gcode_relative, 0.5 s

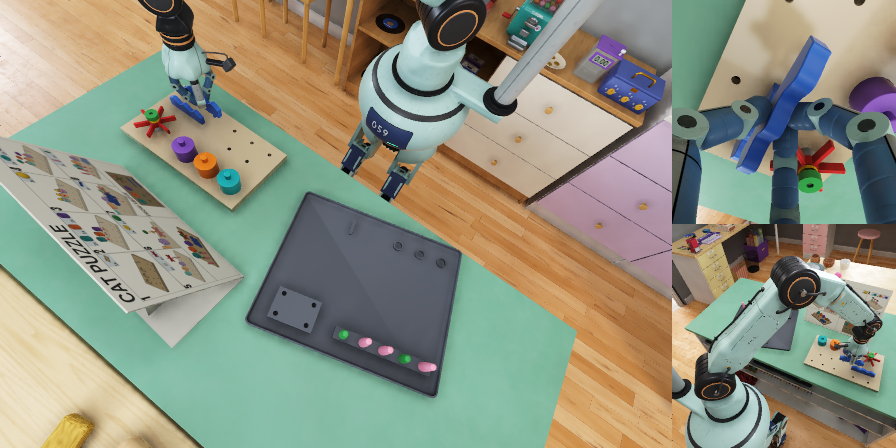R 375 -382 109, 0 -1 -100, 100 4 0, 8, tips 0 -18 146, 8 5 144, -6 5 145. Base. Camera 697 154 688, -41 -13 -90, -57 81 14

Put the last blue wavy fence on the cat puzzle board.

G91 G1 X-31.1 Y-60.7 Z-40.8 A-0.1 B0.3 C-1.5 S0.0
M100 (thumb) 0.0 1.1 0.0
M100 (index) 1.2 -0.1 1.0
